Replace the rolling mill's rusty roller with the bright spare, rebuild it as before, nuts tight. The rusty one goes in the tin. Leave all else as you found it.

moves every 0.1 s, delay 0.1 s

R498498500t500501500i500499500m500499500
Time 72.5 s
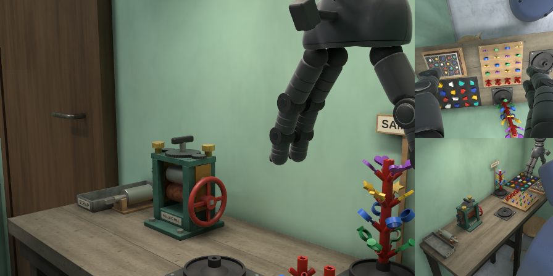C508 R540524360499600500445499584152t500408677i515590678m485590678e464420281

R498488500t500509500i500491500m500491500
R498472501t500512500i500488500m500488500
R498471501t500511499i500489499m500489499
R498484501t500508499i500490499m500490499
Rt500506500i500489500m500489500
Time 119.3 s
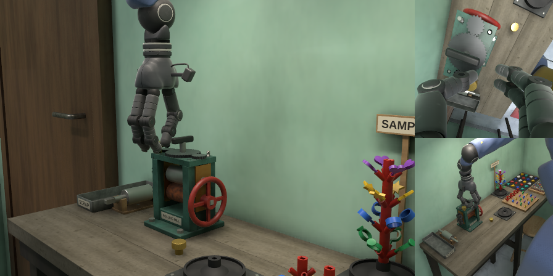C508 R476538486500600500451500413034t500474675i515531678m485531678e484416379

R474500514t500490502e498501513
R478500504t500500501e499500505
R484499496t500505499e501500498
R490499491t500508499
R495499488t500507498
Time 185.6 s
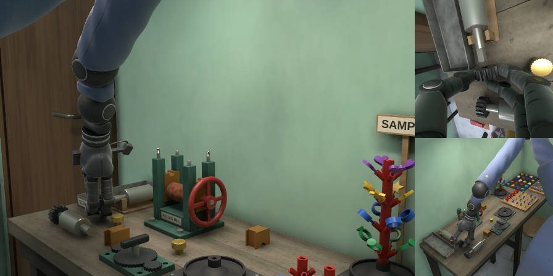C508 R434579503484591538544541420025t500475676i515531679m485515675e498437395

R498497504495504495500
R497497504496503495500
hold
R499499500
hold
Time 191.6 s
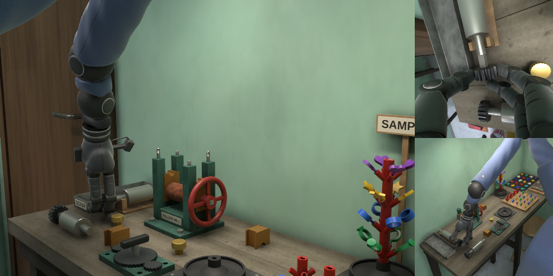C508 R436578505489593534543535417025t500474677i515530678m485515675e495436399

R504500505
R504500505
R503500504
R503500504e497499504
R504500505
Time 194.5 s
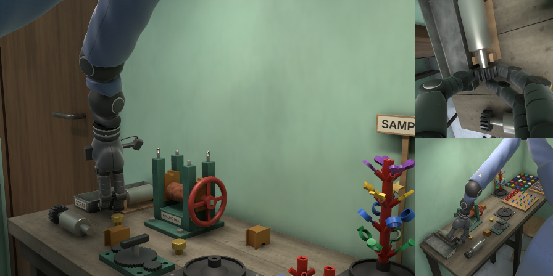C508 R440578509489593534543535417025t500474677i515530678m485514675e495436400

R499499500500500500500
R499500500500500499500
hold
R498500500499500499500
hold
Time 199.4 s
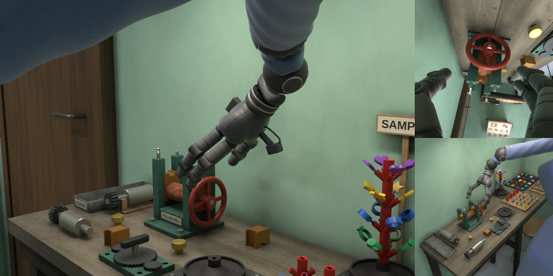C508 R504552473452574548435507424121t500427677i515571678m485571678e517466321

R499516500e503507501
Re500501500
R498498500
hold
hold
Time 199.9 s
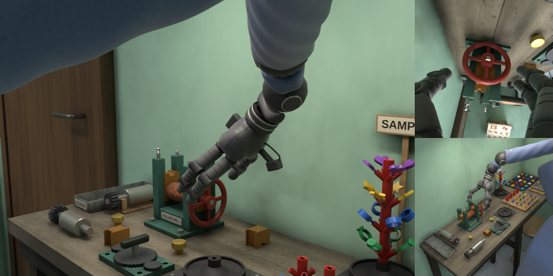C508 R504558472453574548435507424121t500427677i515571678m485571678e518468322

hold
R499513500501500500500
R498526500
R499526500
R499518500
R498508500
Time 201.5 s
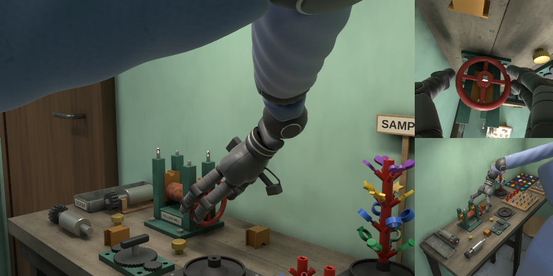C508 R504569472452573548435507424102t500432677i515549678m485565678e520474323

Rt500532498i500484498m500474499
Rt500529497i500481497m500472499
Rt500530496i500484497m500468498
Rt500530496i500490498m500465497
Rm500464497
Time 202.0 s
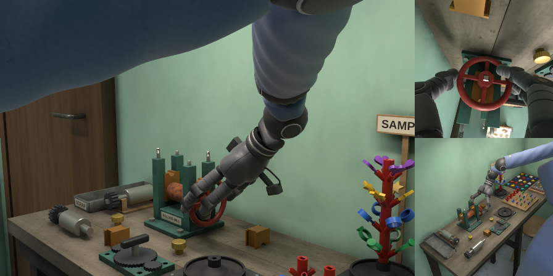C508 R504569472452573548435507424083t500441677i515530675m485564678e520474323

hold
hold
R503499494e499499496
R508499489
R511498485
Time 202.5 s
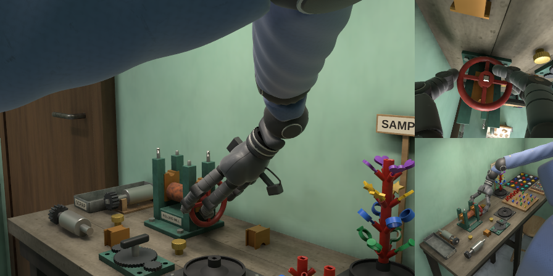C508 R505569472452573548435507424080t500442676i515525674m485565678e520474322

R511497485501499499500
R509489489506494490500
R507480494511487480500
R507482496515479470500e488476488
R508490496517474463500e487478487
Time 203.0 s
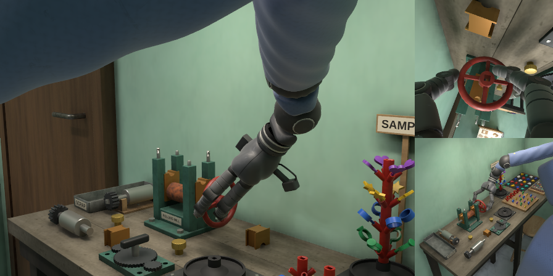C508 R511566466458575551445523420079t500443676i515525674m485566677e517471315

R508496496516473460500e488483486
R509497495514472458500e489487485
R509497495512471457500t500527497m500461497e490488487
R508497496509472457500e491490488
R507497496507473457500e491492490
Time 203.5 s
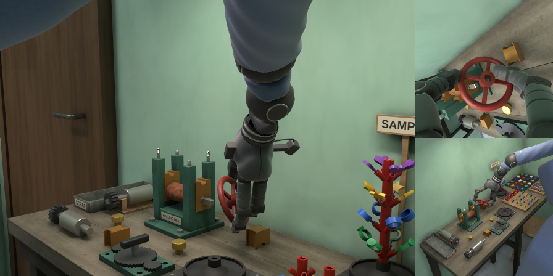C508 R518564464490579561532560427079t500444676i515525674m485567677e510459307

R507498496504474457500e493495490
R507498496501475458500e495497492
R508498496499476459500e497499493
R506505497498479463500e504517490
R505514497498484470500e512540486
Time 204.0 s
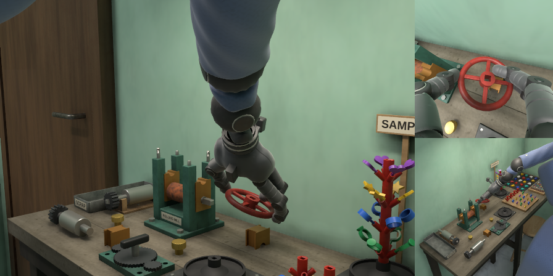C508 R523564462516573567589519459079t500444676i515525674m485567677e507457304

R504514497498491482500e511539488
R501506498499496493500
R498498501500499498500
R497497501
hold
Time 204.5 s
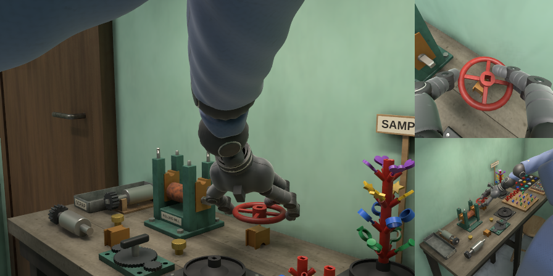C508 R525568461525568569596490474079t500444676i515525674m485567677e511468300

hold
R499503500e503512497
R498511500t500524497m500464498e506522495
R497513500500501501500t500511500m500484501e507526495
R498511500t500499500m500501500e506524495
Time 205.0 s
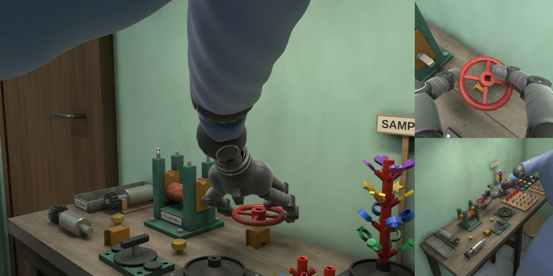C508 R525571461526568569596490474079t500444676i515525674m485567677e512472300

R498505500t500498500i500502500m500501500
Rt500497500i500504500m500502500
R498499500t500497500i500505500m500503500
Rt500491500i500518502m500508500
Rt500484500i500535503m500515500
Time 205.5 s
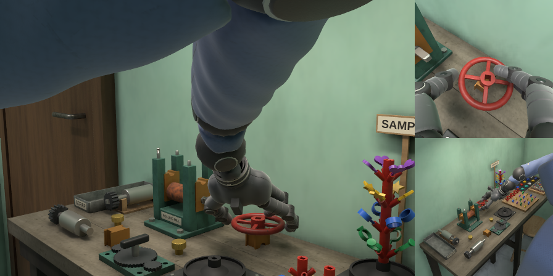C508 R525574461526568569596491473086t500440676i515528674m485570677e514478299

Ri500539503m500512501
Rt500493500i500528501m500505501
Rt500499500i500514500m500497501
Rm500494500
R498498500i500502500m500493500
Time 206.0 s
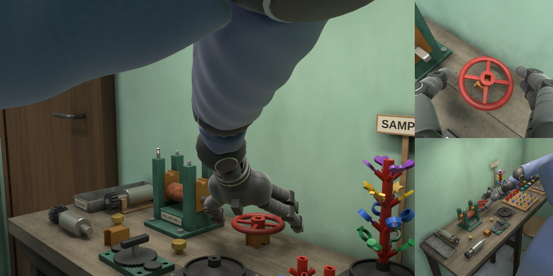C508 R525574461525568569596491473127t500426677i515571678m485582678e514478299

Rm500493500
Ri500501500m500494500
R499498500
hold
R499494501
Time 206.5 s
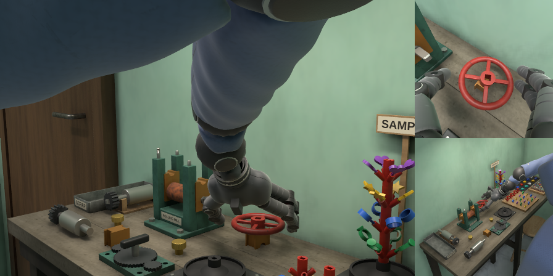C508 R525574461525568569596491473124t500426677i515572678m485573678e514478299

R499480501
R498467501
R498461500e491484493
R497463501500503503500e492482497
R495466504501512513500e494479506
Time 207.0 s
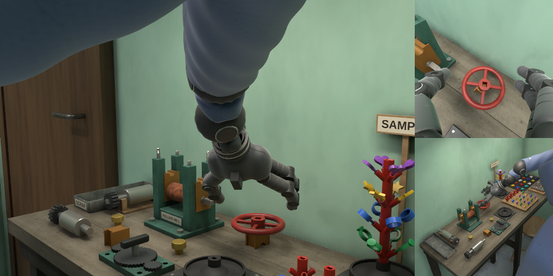C508 R524561461526568569596492473124t500426677i515572678m485573678e511473297

R492472507501520522500e498479514
R491480508501523524500e499479518
R491486508501524524500t500505500i500495500m500494500e501483518
R491490507501524523500t500511500i500489500m500488500e501485518
R491492506501524521500i500489500m500488500e501487518
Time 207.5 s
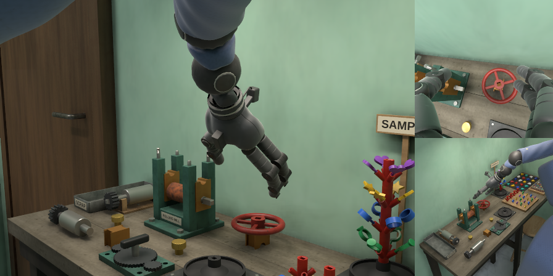C508 R521550464522576561574527439118t500429677i515570678m485569678e509461304

R491493506500524520500t500508500i500489500m500488500e501488518
R491493506500523519500t500505500i500488500m500488500e501490518
R492492507500524519500t500505500i500488500m500488500e501490517
R491493506500525518500t500506500i500488500m500488500e502491518
R491494506499525517500t500508500i500488500m500488500e502492518
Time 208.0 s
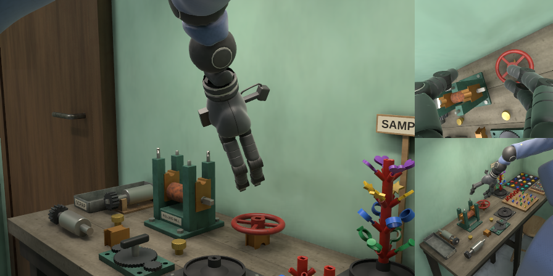C508 R517547467518584552526547415088t500440677i515551678m485550678e509454315

R492493507499525517500t500509500i500488500m500488500e501492519
R492493507499525517500t500509500i500488500m500488500e501493519
R491493506499526516500t500512500i500488500m500488500e501493519
R491493506498527515500t500512500i500495500m500495500e501493519
R491494506498527514500t500512500i500495500m500496500e501494520
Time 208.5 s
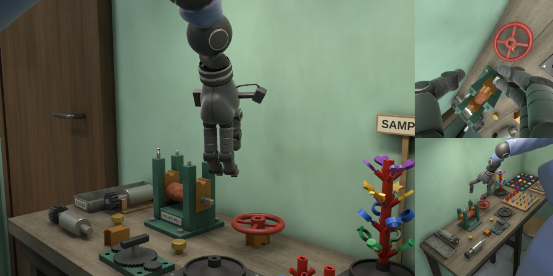C508 R513544469514590542469544416055t500455677i515533678m485532678e510448325

R492494506498527514500t500512500i500497500m500498500e501495519
R492494506498527514500t500503499i500494499m500495499e501495519
R492494506497527513500t500501500i500499500m500499500
R492494506497528512500t500504499i500497499m500498499
R491494507497528511500t500513497i500492498m500493498
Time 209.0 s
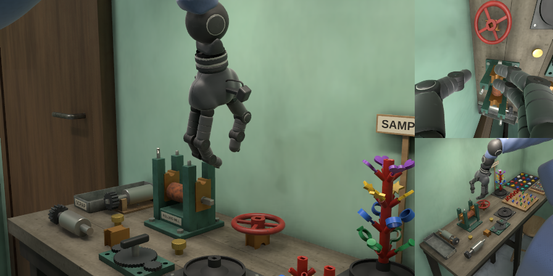C508 R509541472510594531422527443041t500465676i515529678m485529678e509444336

R491493507496528511500t500503500i500501500m500501500e499495522
R491494506496529511500e498495522
R492493506496529510500
R492494506495529509500t500498501m500502501
R492494506495529508500
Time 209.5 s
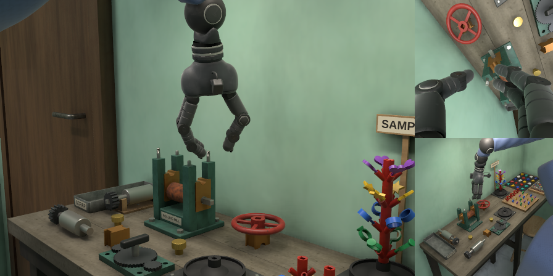C508 R505539475505598520401507492037t500470676i515529678m485529678e508442347

R490495507495530507500e492486524
R490495507494532507500e488481525
R490496507493534507500e486481527
R491503507493534507500e489487527
R492512507494531505500e497498525
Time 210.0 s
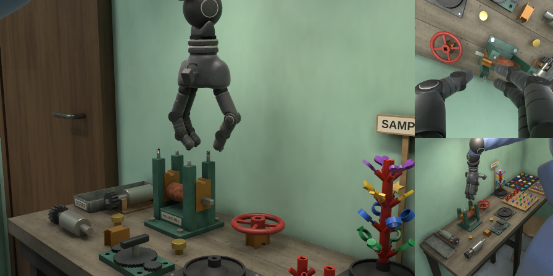C508 R500537478500600507413497550038t500469677i515529678m485530678e504435361

R493521505495524503500
R496527502497513502500
R498525500
R498514500
hold
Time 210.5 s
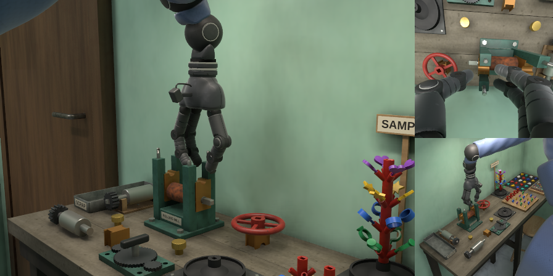C508 R498549479497600501432497573038t500469677i515529678m485530678e505438370

R498498501
hold
R499503500
R499515500500500499500
R499524500e507512503
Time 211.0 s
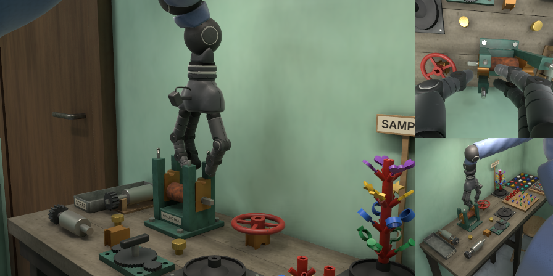C508 R498551479498600502431497573038t500469677i515529678m485530678e506439370

R499522501501499499500
R498514500
R498506500
hold
Rt500502500i500500501m500498500
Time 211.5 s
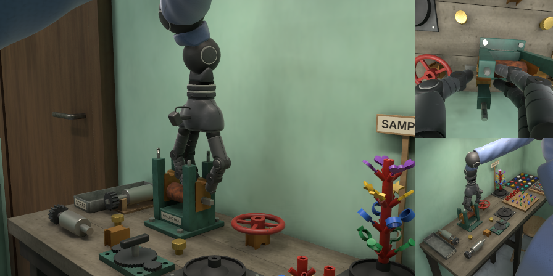C508 R498559480498600502431497572038t500469677i515529678m485530678e508444371

Rt500505500i500491501m500495500
Rt500505500m500495500
Rt500505500i500495500m500495500
Rt500505500i500495500m500495500
Rt500502500i500498500m500498500
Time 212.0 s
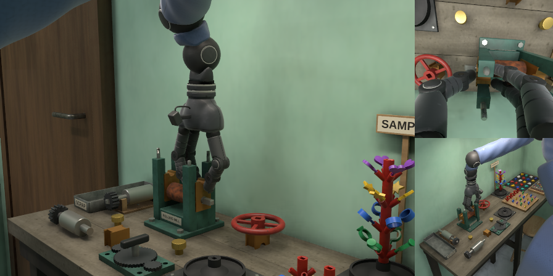C508 R498559480498600503430497572026t500475677i515523678m485524678e509444371

Rt500507497i500492498m500495498
Rt500516493i500486495m500488495
Rt500521491i500482493m500484494
hold
Rt500521491i500482493m500484494
hold
Rt500522490i500481493m500483494
hold
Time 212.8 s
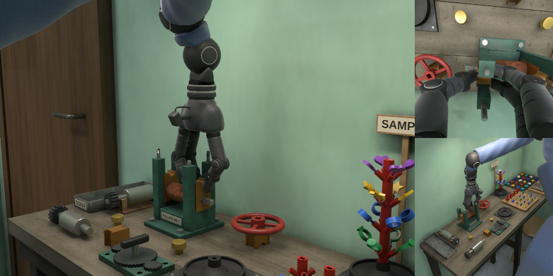C508 R498560480498600503431497572021t500478676i515521677m485521677e509444371

R499489500
R499474500
R498462500e489482496
R498460500e487480497
R498461500e486479498
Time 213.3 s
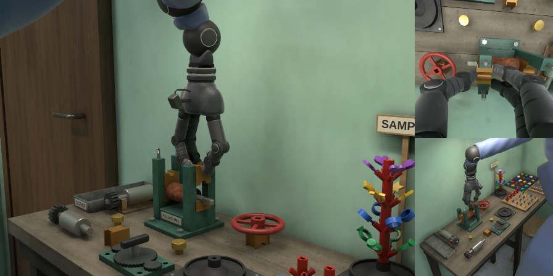C508 R498549479498600503431497572020t500478675i515521677m485521677e506439369

R498462500e479471498
R490468493e479472493
R478476484e487482484
R467494475t500520492i500482494m500485495e499496477
R460512469t500522491i500481493m500483494e507506474
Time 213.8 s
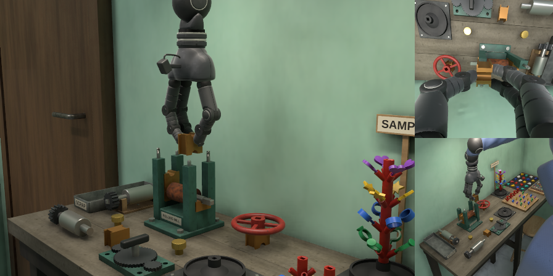C508 R490534473499600503431497572020t500478675i515521678m485521677e497426361

R463527471e511513480
R471533478e513517488
R482534488e514518497
R492531496e514518503
R498530500e519525505
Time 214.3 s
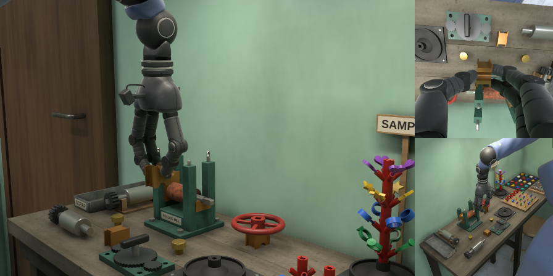C508 R478549463499600503430497572020t500478675i515521678m485521677e502432356

R499530500
R499530499t500521491m500484494
R498529500
R498529501
R499529501e510518507
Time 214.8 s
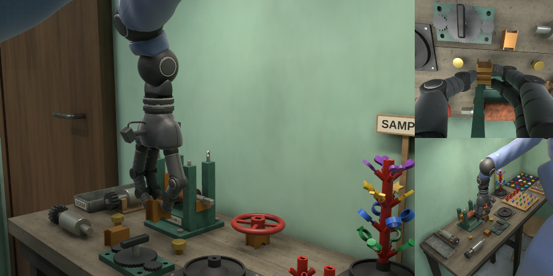C508 R478567463499600502430497572020t500478675i515521678m485521677e509443361

R499520500e507512503
Re504506499
hold
R499498500
hold
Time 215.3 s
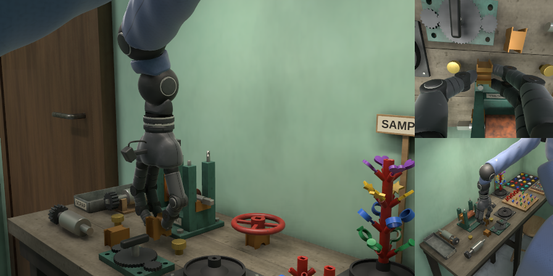C508 R478574462499600503430497572020t500478675i515521678m485521677e512448364

hold
R499504500500501501500
R499510500501501502500t500516494i500486495m500488496
R499511500501501502500t500505499i500495499m500496499
R499507500t500499500i500501500m500501500
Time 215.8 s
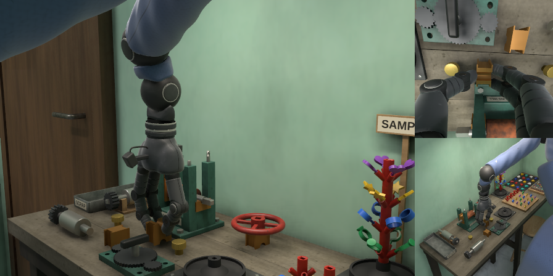C508 R478577463497600503431495572021t500477676i515521678m485521677e513450363

Rt500498500i500502500m500502500
R499501500t500497500i500503500m500503500
Rt500496500i500504500m500504500e500501500
Rt500494500i500506500m500505500
R498498501t500496500m500504500
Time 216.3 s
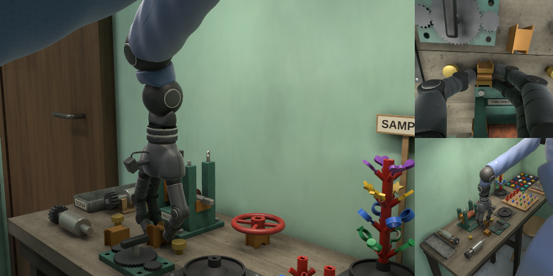C508 R478579462496600503432495573032t500472676i515526678m485526678e514452363

Rm500503500
R498496501
R499485500
R499472500t500499501
R499465500e490482491
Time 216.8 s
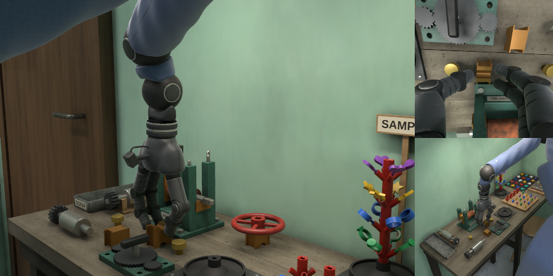C508 R478575463496600504432495573037t500470676i515529678m485529678e513451362

R499465500e489480491
R498465500
R498466500
R499465500
R499465502e489484494
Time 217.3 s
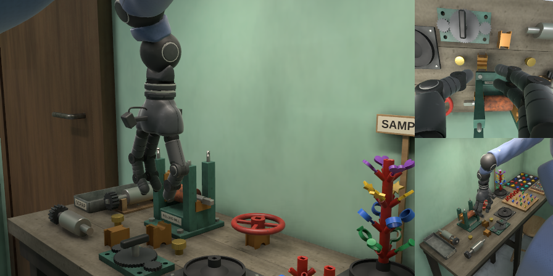C508 R478556462496600504432495573038t500469677i515529678m485529678e508441357

R499464511e487481503
R500465522499499500500
R501469537
R501476549499500499500
R501479555e484488550
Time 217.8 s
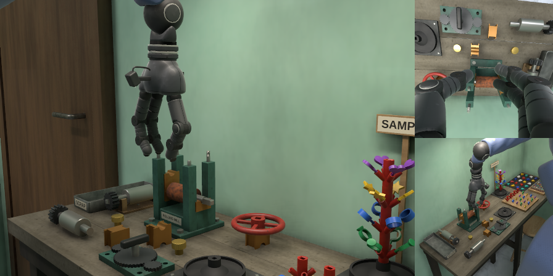C508 R479539474496600503431495572038t500469677i515529678m485529678e501431362

R501482554500500498500e483490549
R501494545e489498542
R501509534
R501521517
R500527506
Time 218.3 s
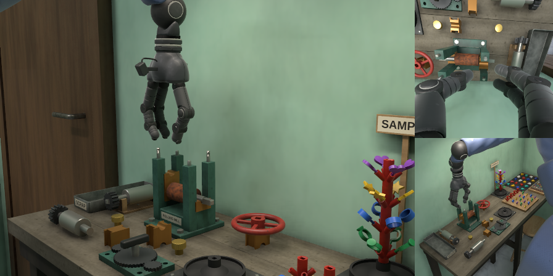C508 R480538499498600502431497573038t500469677i515529678m485529678e494430388

R499528500
R498526500
R498516500
hold
hold
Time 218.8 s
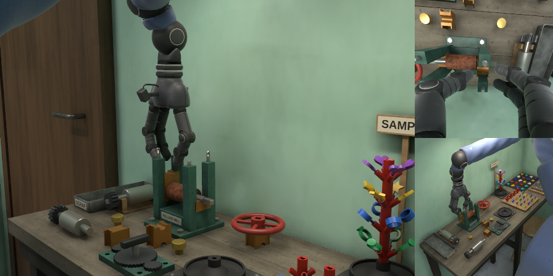C508 R479549499498600502431497572038t500469677i515529678m485529678e499436390

hold
R499512500499499499500e501505505
R500524500e504510508
R499524500
R499515500
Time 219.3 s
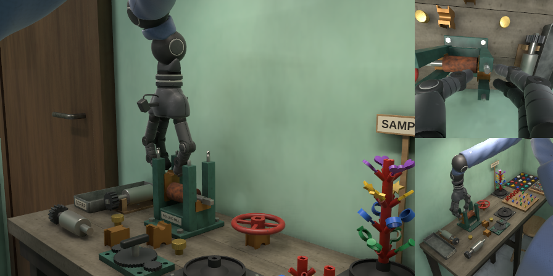C508 R480556498499600502430498572038t500469677i515529678m485529678e499438392

R499508500
hold
hold
Rt500504500i500496500m500497500
Rt500505500i500495500m500490500
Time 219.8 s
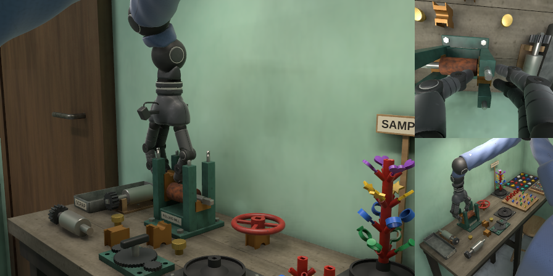C508 R480559498499600501430498572037t500469677i515529678m485529678e500440393

Rt500505500i500495500
Rt500505500i500495500m500496500
Rt500505500i500495500m500502500
Rt500505500
Rt500503499i500498499m500496499
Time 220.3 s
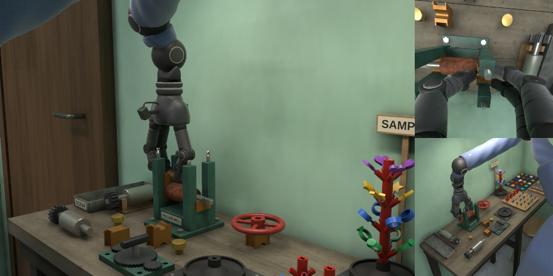C508 R480559498499600501430498572025t500475677i515523679m485524678e500440393

Rt500511496i500491497m500489497
Rt500519492i500484494m500482494
Rt500521491i500482493m500482494
Rt500521491i500482493m500482494
hold
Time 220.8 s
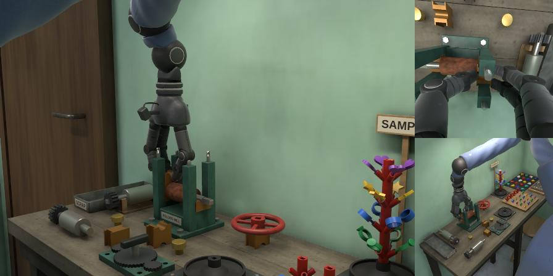C508 R480559499499600502430498572021t500478676i515521678m485521678e500440393

hold
R498485499t500520492i500483494
R498470499
R498460500e489481492
R498460500e488480494
R498461500e488482495
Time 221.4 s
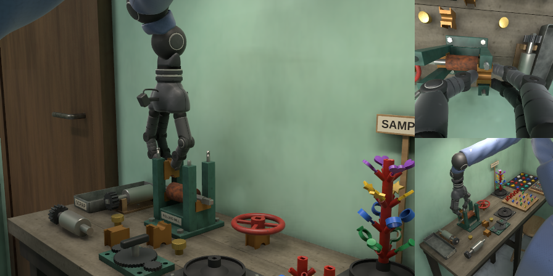C508 R480550498499600502430498572021t500478676i515522678m485521678e498435390

R497462498t500518492i500484494m500484494e489484494
R491465490t500518493e490484488
R484471480e493486481
R473487467e501493473
R466504459e508501470
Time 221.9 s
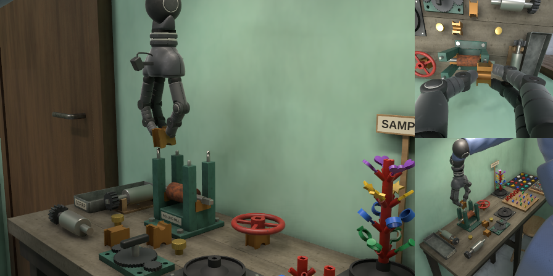C508 R477531494499600502431498572021t500478676i515521678m485521678e492425383

R470519463499499500500e512508477
R478528472e513513488
R487531486e513516498
R494530496e513517504
R498529500e512517507
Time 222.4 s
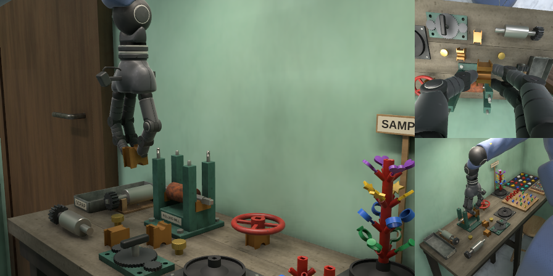C508 R464542477500600502430499571021t500478676i515521678m485521678e497429373

R499530499e512518508
R499529500e512518508
R498529500e511518508
R498529500e511518508
R499529500e511518508
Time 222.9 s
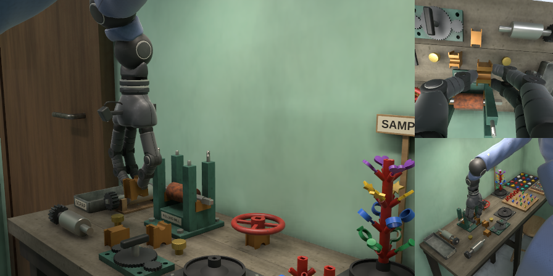C508 R464559477499600501430498571021t500478676i515521678m485521678e503437378

R499529500e510518508
R499526500e509518508
R499515500e506512504
R499504500t500518493i500485495m500485495e503505501
R498498500e501502499
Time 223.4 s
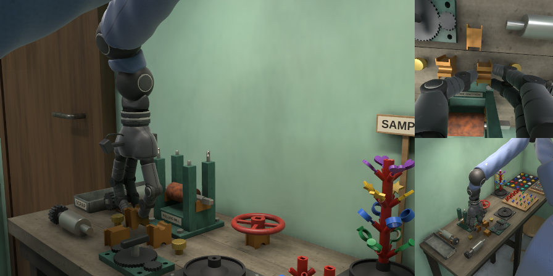C508 R464573477499600501430498571021t500478676i515521678m485521678e507445383

Re501501499
hold
hold
R499505502498501504500
R499511503497501507500t500513495i500489496m500488496
